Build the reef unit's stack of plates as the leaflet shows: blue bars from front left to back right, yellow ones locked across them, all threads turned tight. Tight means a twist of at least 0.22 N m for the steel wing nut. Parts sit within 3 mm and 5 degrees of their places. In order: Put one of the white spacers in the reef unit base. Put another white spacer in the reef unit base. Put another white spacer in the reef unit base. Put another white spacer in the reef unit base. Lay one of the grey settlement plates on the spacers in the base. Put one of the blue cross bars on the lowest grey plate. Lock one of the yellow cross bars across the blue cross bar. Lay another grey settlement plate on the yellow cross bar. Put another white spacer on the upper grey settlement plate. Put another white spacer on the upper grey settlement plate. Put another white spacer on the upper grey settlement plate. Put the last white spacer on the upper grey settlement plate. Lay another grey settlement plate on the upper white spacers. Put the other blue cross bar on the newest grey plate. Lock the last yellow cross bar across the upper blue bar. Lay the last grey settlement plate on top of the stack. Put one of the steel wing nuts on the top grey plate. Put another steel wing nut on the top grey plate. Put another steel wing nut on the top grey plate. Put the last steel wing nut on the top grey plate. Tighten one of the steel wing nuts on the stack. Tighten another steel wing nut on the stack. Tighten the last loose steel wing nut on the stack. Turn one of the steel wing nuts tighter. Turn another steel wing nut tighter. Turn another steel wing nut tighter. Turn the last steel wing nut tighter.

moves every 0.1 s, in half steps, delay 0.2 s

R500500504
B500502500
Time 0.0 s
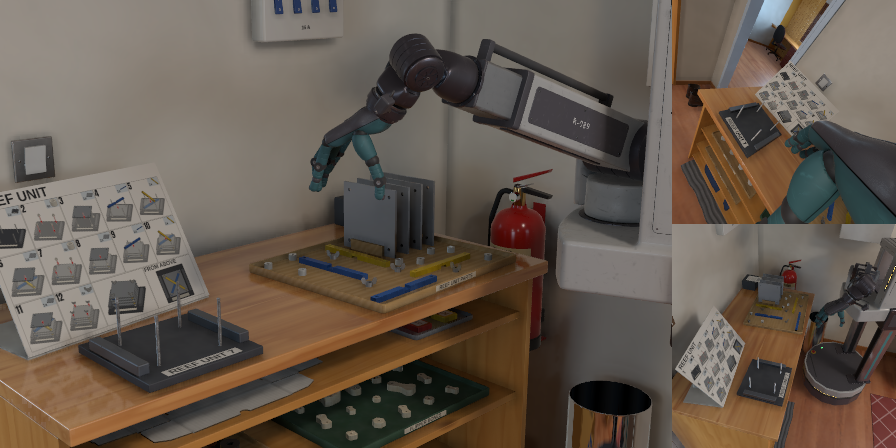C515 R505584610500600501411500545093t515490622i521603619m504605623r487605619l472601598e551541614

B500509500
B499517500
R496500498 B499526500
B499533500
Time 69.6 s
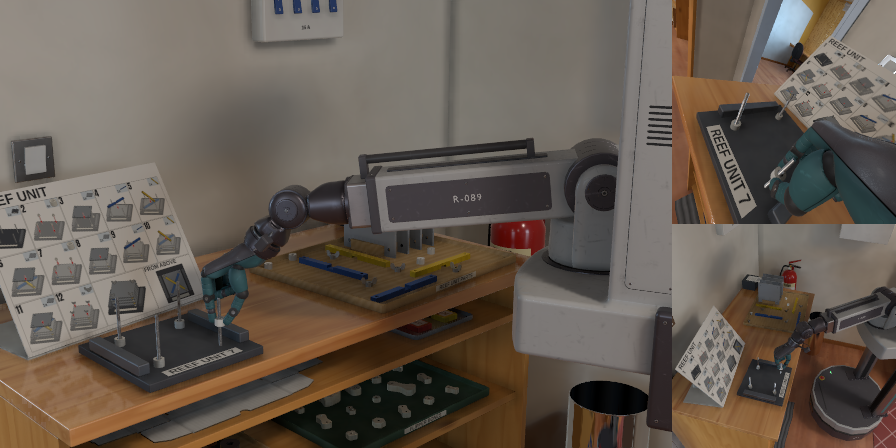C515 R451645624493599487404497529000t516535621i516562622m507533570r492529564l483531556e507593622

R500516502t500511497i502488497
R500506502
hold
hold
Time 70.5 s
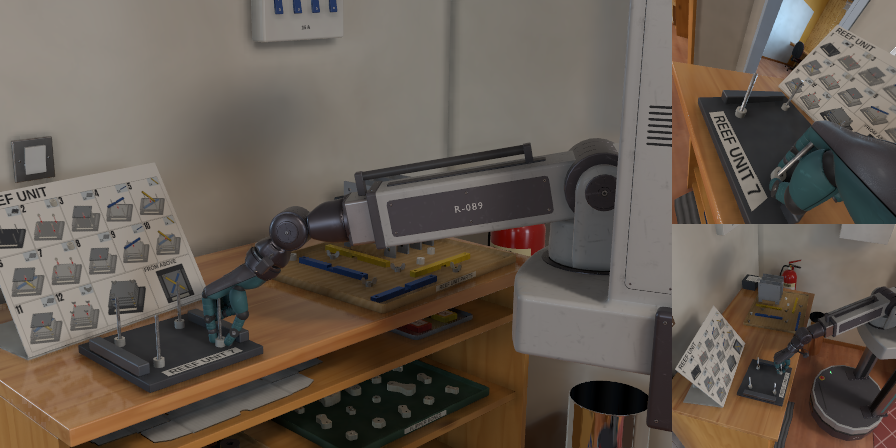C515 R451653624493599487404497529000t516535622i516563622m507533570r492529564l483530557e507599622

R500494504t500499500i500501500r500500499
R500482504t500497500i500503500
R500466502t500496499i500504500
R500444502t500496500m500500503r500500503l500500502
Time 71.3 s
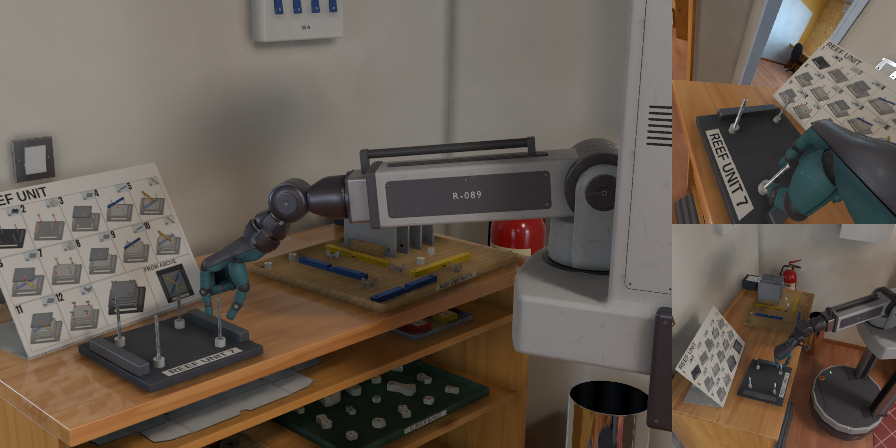C515 R451638624493599487404497529008t516528622i516569623m507533575r492529568l483531561e507589622

R500462502m500501503r500501503l500501505
R498482502m500501503r500501503l500502504
Rm500501503r500501503l500501502
Rm500501503r500501502l500501502
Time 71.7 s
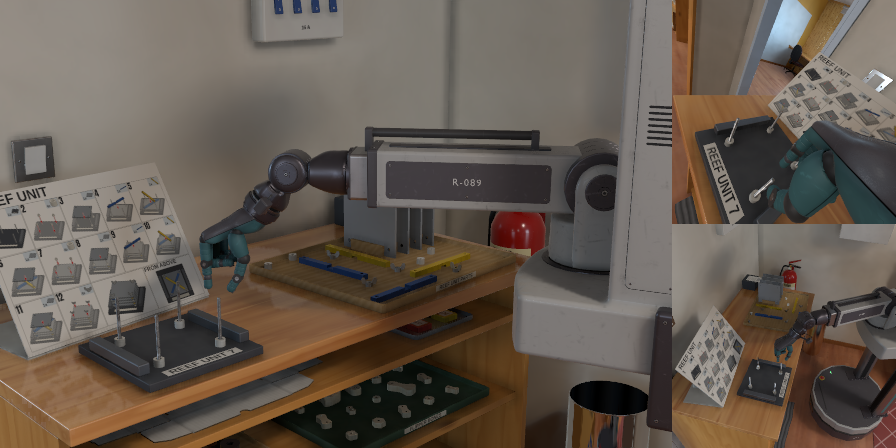C515 R451628624493599487404497529010t515526622i515568623m507534581r492530575l482531567e507579622

R500500502m500501503
Ri500501500m500501503
Rt500496501i501506500m499503506l500500501
Rt500485502i503517500m498513520
Rt500473502i505527498m498536534
Rt500471500i505528496m500556531
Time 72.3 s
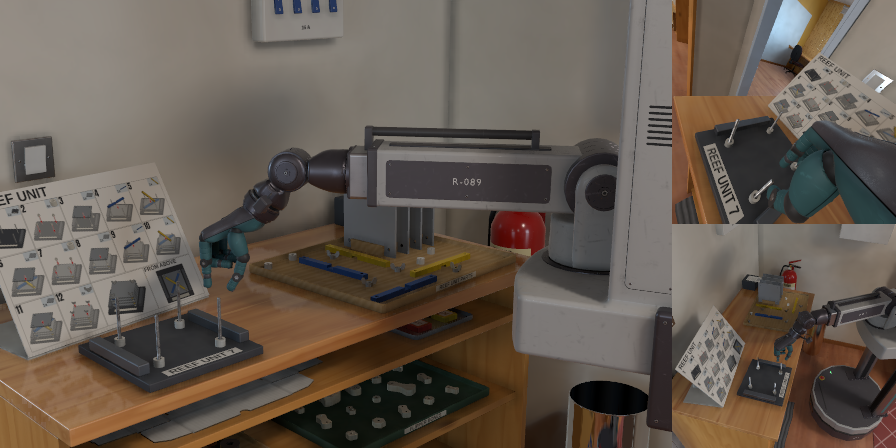C515 R451628624493599487404497529013t515526622i515570623m506537587r492531578l482532570e507579621

Rt500477498i506519496m500550517
Rm502535503
Rm501517499
hold
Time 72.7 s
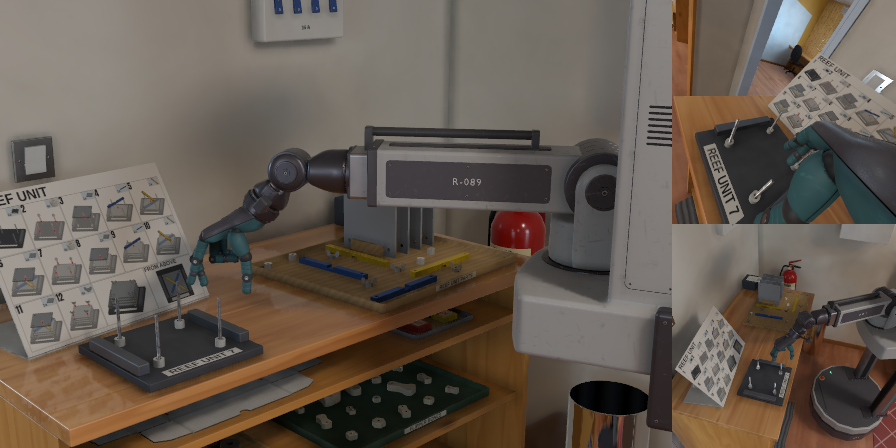C515 R451628624493599487404497529085t515495624i521601620m505588624r492531578l481532570e507579622

R500498506t500502500i500498501m501498500
R504494522500506500500t500506500i500495502m501493500
R511490545500512500500t500509500i500492503m500490500
R517486569500518500500t500510500i500491503m500489500
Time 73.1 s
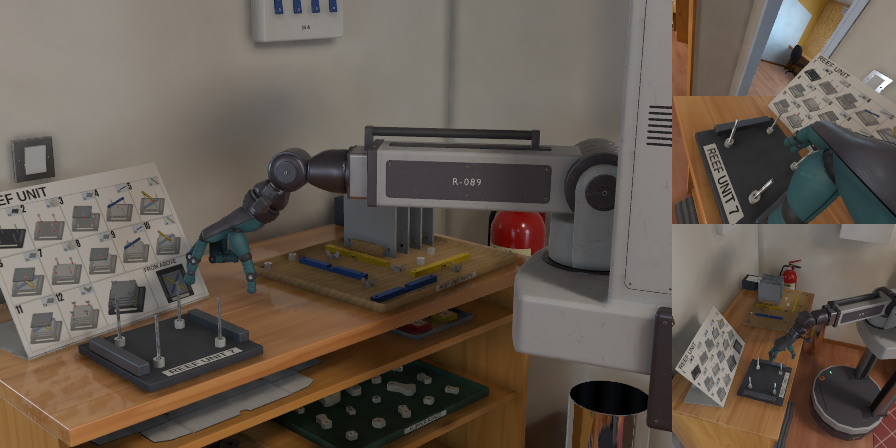C515 R451628625493599487404497529093t515490622i523603619m506604623r492531578l481532570e507579622

R523484590502524498500t500510500i500490502m500489500
R527484598502526498500t500510500i500490502m500489500
R527484600502526498500t500510500i500489501m500489500
R524482604502528496500t500508499i500489500m500489499
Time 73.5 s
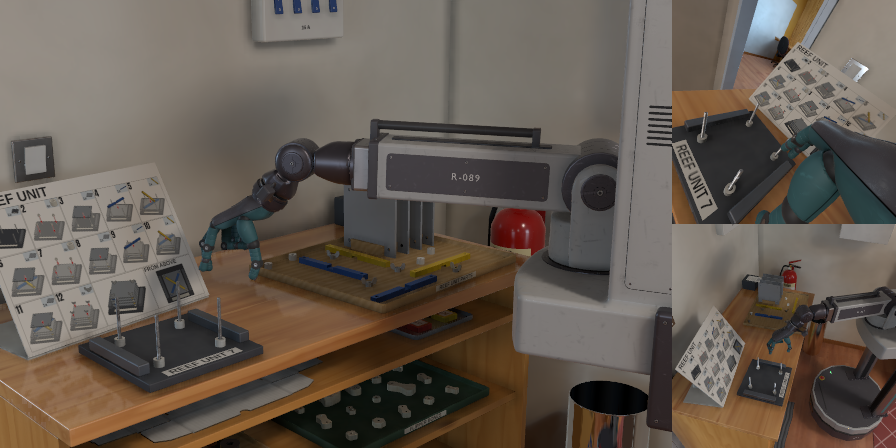C515 R455625638491599489409497542075t515501622i523592622m506591623r492531578l481532570e510576629

R524482604502528496500t500507500i500491500m500489500
R526484604502528498500t500506500i500492500m500489500
R526484602502528498500t500507500i500491500m500489500
R526484602502530498500t500508500m500495500
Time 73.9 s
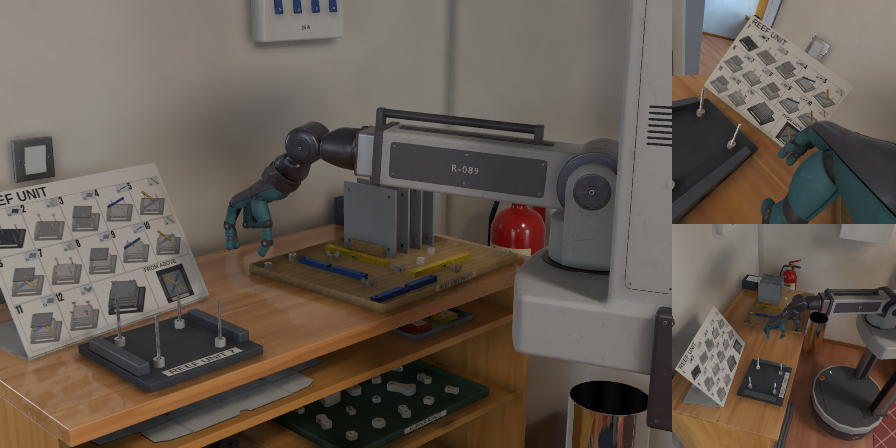C515 R460621660491599491419498559051t515512622i523579623m506577623r492531578l481532570e513573642

R526484604502530496500t500508500i500493500m500496500
R530484603502530496500t500508500i500495500
R533484601502528498500t500504500
R535486601502530498500t500505500
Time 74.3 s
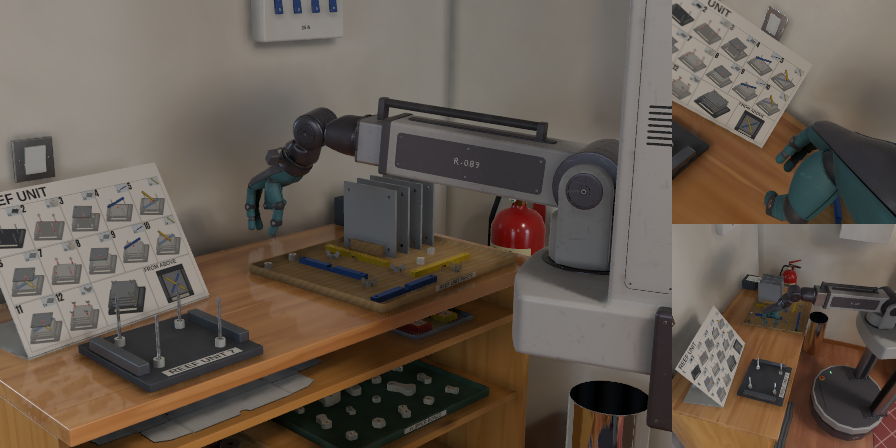C515 R466618680490599493432498573034t515520622i523571623m506568623r492531578l481532570e514570655

R537488599502530496500t500504499i500498500m500498500l501500500
R539488597502530496500t501510497i500495499m500495498r500499497l501500498
R541488595502530496500t500502500i501500500m500501500r499500500l501500501
R545490596500532496500m500502500
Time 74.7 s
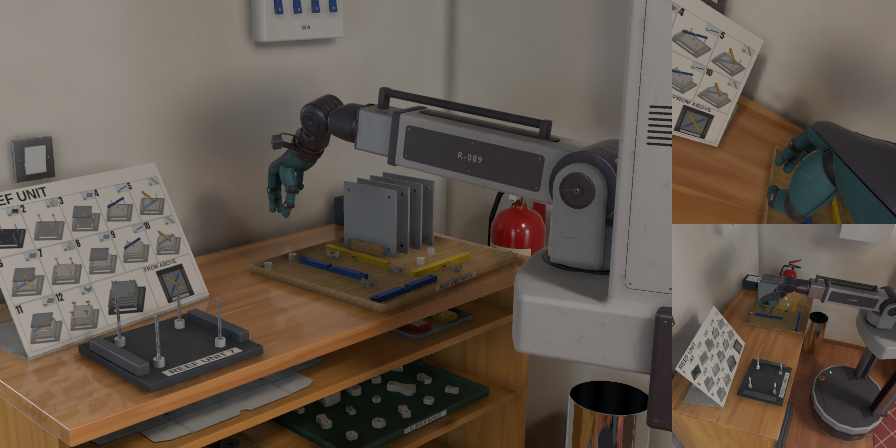C515 R473614702491600496450499586025t515526622i523566623m506566623r492531578l481532570e515567669

R547492596500532498500i500503500r500500501
R549492594502532498500
R551492592502532496500
R555494590500532496500
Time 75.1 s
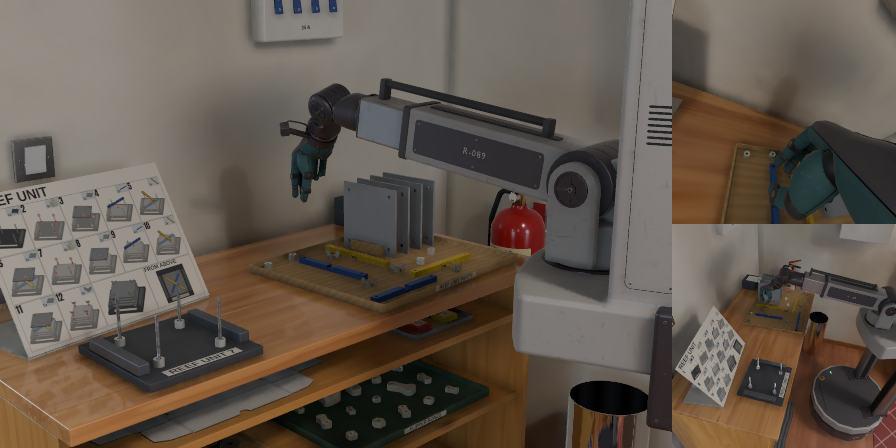C515 R485612725492600498474500597021t515530622i524566623m506566623r491531578l482532570e517564683

R557496591500532496500l500501500
R558496587500532496500
R560496587500532496500
R564498585500534496500
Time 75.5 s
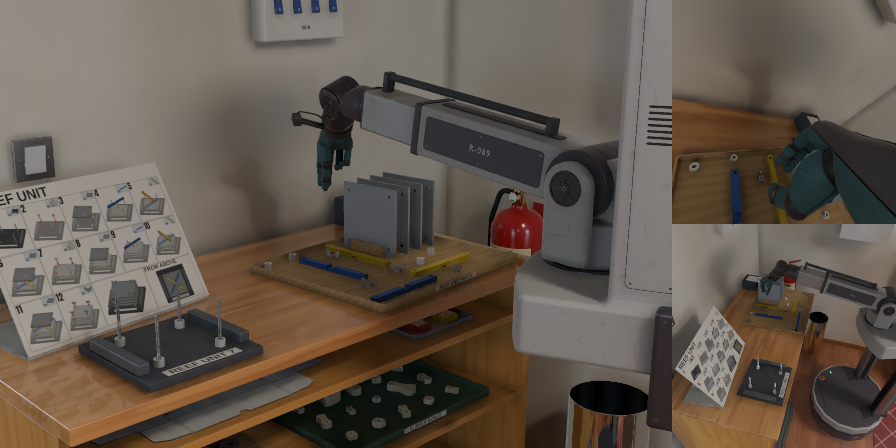C515 R497610745494600500498500600022t515529622i524566623m506566623r491531578l482532571e521563699

R566500583500534496500
R568500581500532496500
R568500577500532496500
R568502577500534498500
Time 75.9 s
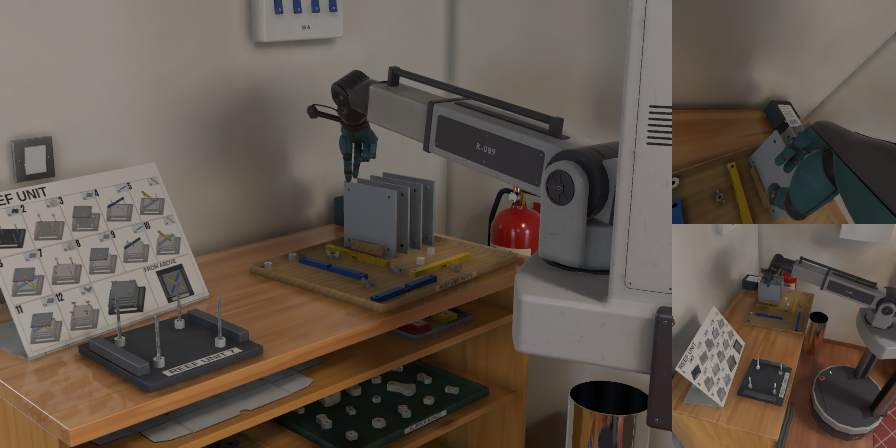C515 R511609764496600500523501597022t515529622i524566623m506566623r491531578l481532570e525562715

R571502575500534498500
R573502576498532496500
R571500575498532496500
R567502573500532496500
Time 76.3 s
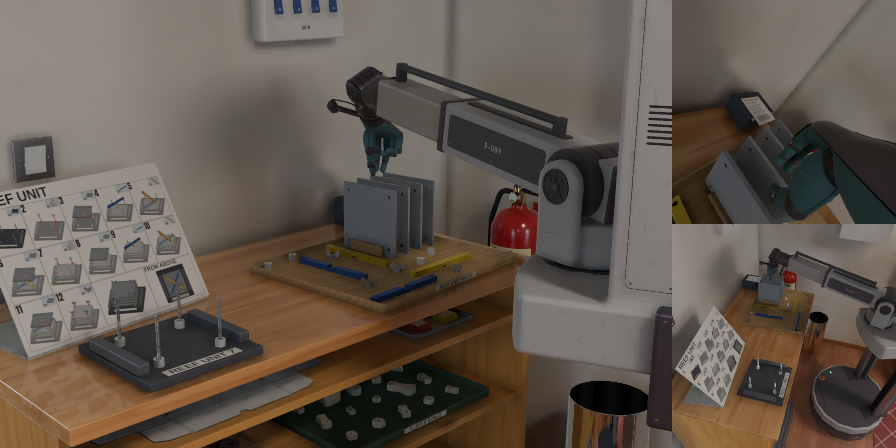C515 R527610781498600501546501589022t515529622i524566623m506566623r491531578l481532570e531561732

R561504565500528496500
R543514545500520498500
R522524524500510498500
R507518509
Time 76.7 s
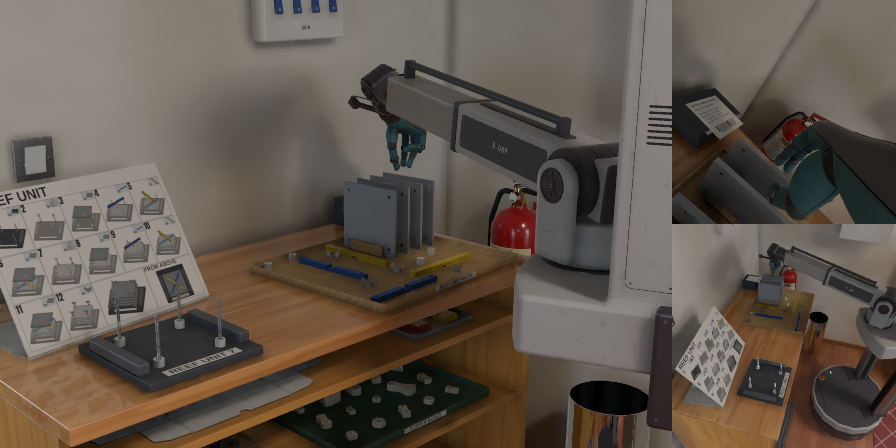C515 R541610795500600500564500577022t515529622i524566623m506566623r491531578l481532570e537562750

hold
hold
hold
hold
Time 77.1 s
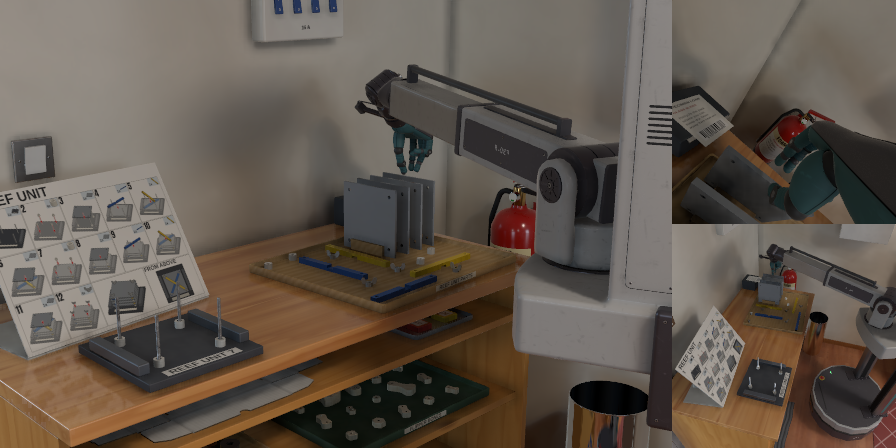C515 R546614800501600500569500572022t515529622i524566623m506566623r491531578l481532570e539565754

hold
R496500496
hold
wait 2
R498516500500502500500
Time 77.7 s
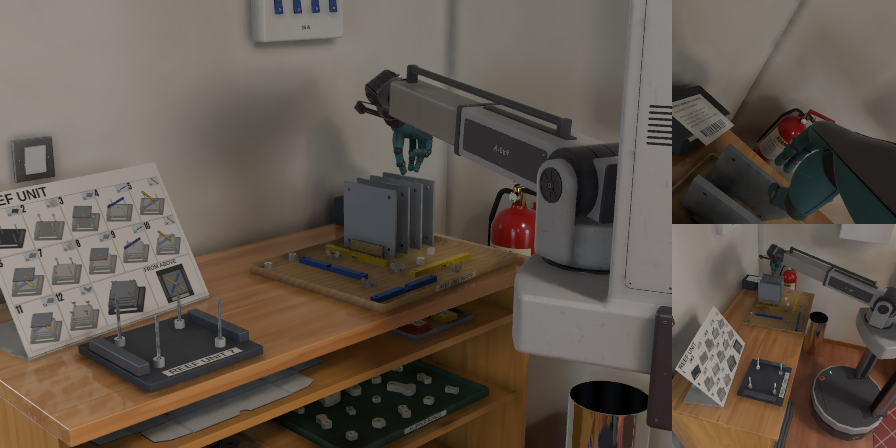C515 R546614799501600500569500572022t515529622i524566623m506566623r491531578l481532570e538565753

R498532500
R498534500
R500532500
R500532500
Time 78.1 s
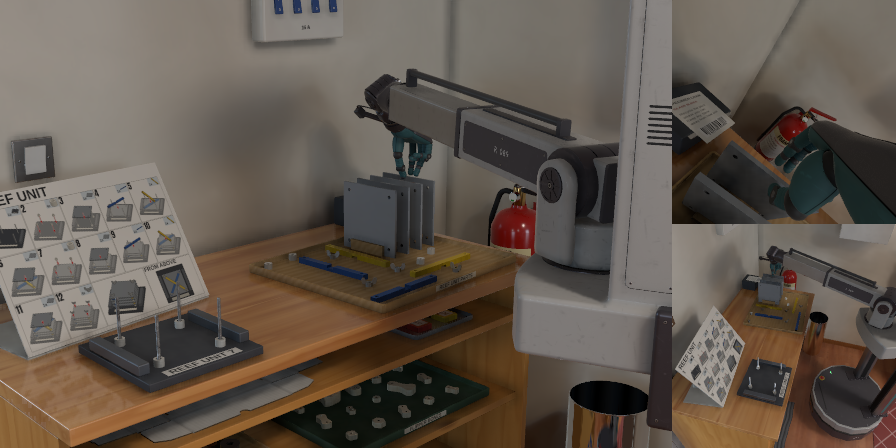C515 R546617799501600500570500572022t515529622i524566623m506566623r491531578l481532570e538568754

R498526500
R498514498
hold
R498500500
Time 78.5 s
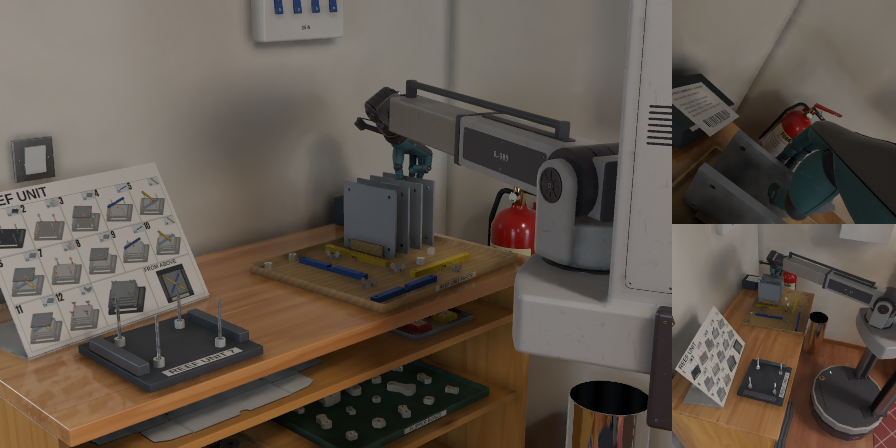C515 R546624799501600500570500572022t515529622i524566623m506566623r491531578l481532570e538574753

hold
Rt500503500m500499500
Rt500506500i500496500m500496500
hold
Rt500505500i500496500m500496500
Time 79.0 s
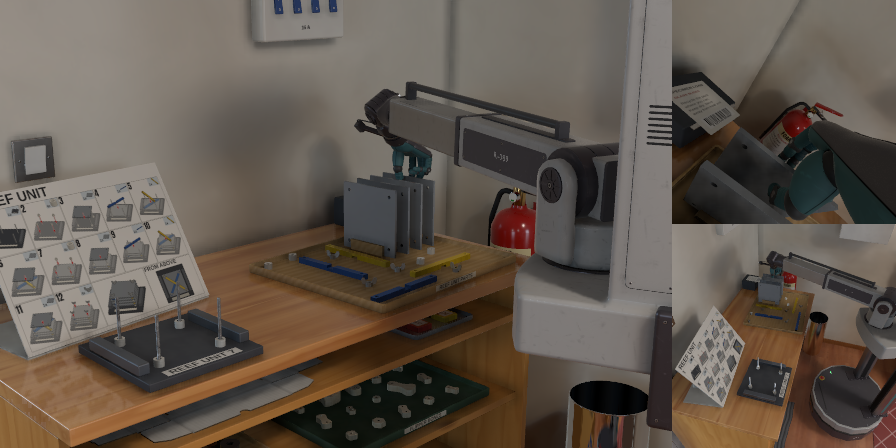C515 R546625799501600500570500572021t515530622i524566623m506566623r491531578l481532570e538574753

Rt500504499i500496499m500496500
Rt500504499i500496499m500496500
Rt500504500m500496500
Ri501500500m500496500
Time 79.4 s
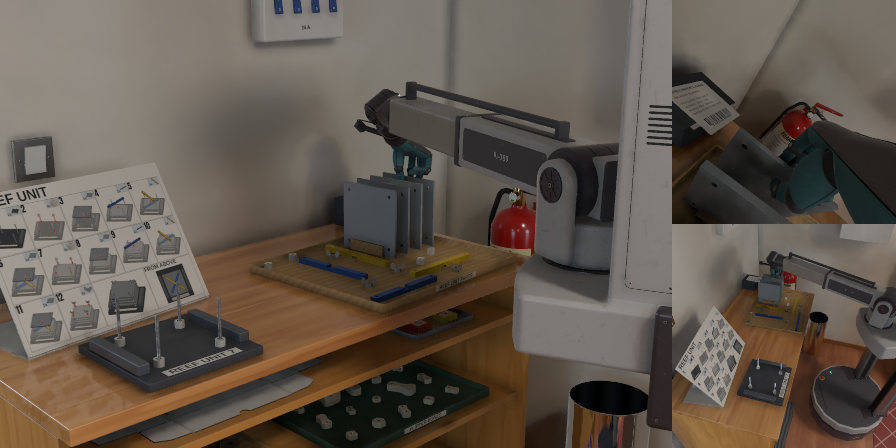C515 R546625799501600500570500572010t515536622i524561623m506561623r491531578l481532570e538574753

Rt500503500i500501500m500495500
Rt500498500m500501500
Rm500501500
Ri500502501
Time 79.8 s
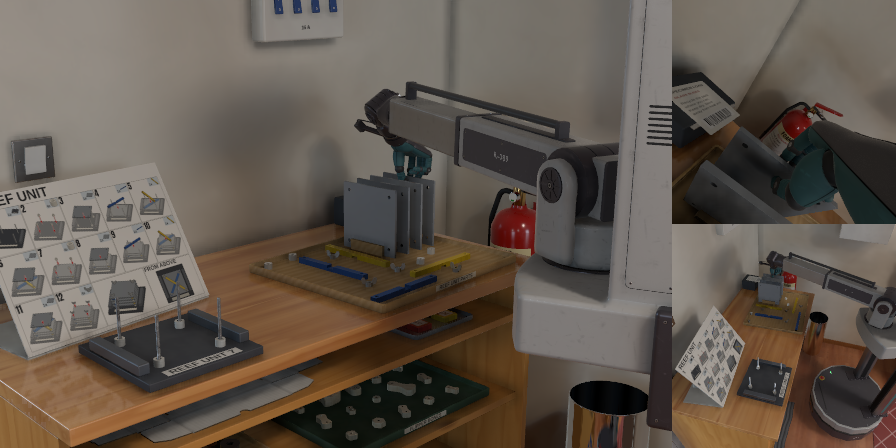C515 R546625799501600500570500572005t515539622i524559622m506557623r491531578l481532570e538574753

Rt502518492i499497499m499489495r500500498l501500499
Rt505534481i498487495m498481490r500499496l501499496
Rt507542470i497480491m498475485r500499496l502499496
Rt507539472i497483493r500499496l502499496
Rm496475484r500499496l502500496
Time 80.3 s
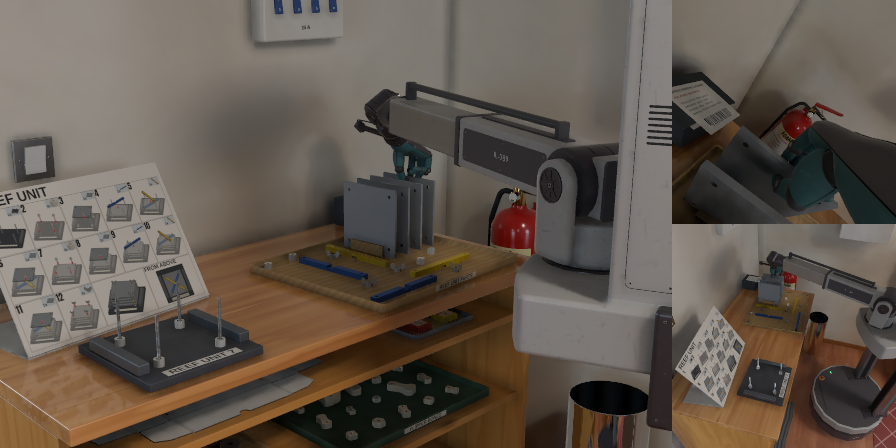C515 R546625799501600500570500572001t516541621i523558621m507557623r491531577l482532569e538574753

Rr500499496l501499496
Rm498474484r500499496l501499496
Ri499483493r500499496l501499496
Rr500499496
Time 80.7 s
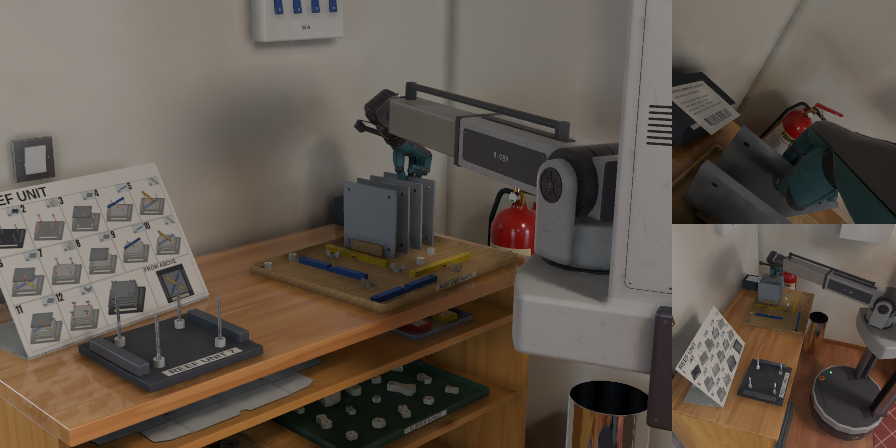C515 R546625799501600500569500572000t515543620i521557621m506557623r492530572l483531563e538574753

Rr500499496l501499503
hold
Rr500500498
Rm498474484
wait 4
